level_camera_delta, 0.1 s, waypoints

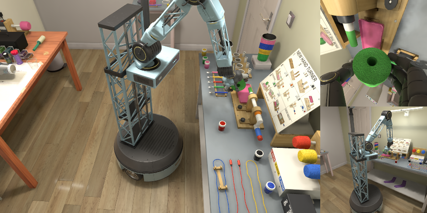R 468 993 1201, 46 75 47, -87 49 6, 77, tips 0 -56 176, 30 46 178, 0 44 178, -30 45 178. Base. Camera 1132, -2 70 71, 100 3 0

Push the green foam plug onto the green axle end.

R575515516500501499497t500502500i500498500m500498500r500500501 B500500500
